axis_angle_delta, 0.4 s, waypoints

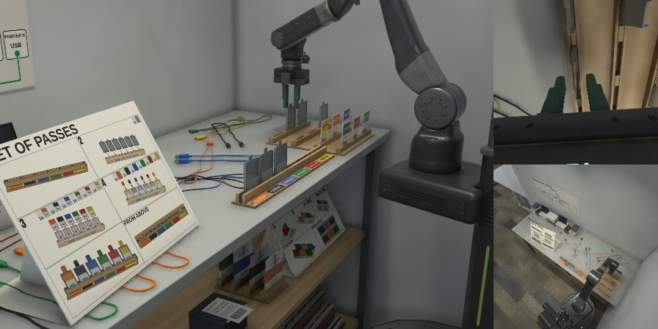R 572 55 1006, 0 0 -100, -96 -27 0, 28. Base. Camera -723 1481 1413, 69 -65 -31, -69 -73 0

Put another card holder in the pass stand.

position: 0.0 0.2 -1.9
